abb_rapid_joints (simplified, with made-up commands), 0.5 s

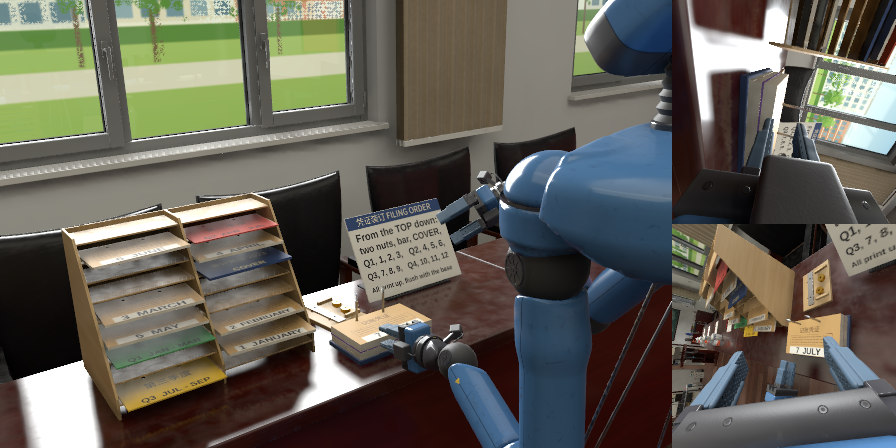R joints 4 32 121 50 -105 -150, 589 -87 1032, 49 70 -51, 25 -68 -69, 94. L joints -18 -13 121 -33 -32 121, 555 129 834, 99 -2 -15, 15 -1 99, 26. Torso joints 501. Base. Camera -483 953 1509, 79 -53 -30, -57 -82 -3
T_ROB_R: MoveAbsJ [4.1,32.4,121.1,49.9,-105.3,-149.8], v10, fine, tool0;
T_ROB_R: g_MoveTo 94.0;
T_ROB_L: MoveAbsJ [-17.9,-13.0,121.3,-33.0,-31.6,121.4], v10, fine, tool0;
T_ROB_L: g_MoveTo 26.4;
Set_torso [500.8];
Set_base [0.0,0.0,0.0];

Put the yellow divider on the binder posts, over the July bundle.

T_ROB_L: MoveAbsJ [6.3,-12.1,121.2,10.6,-29.0,79.8], v400, fine, tool0;
Set_base [0.0,-0.1,0.0];
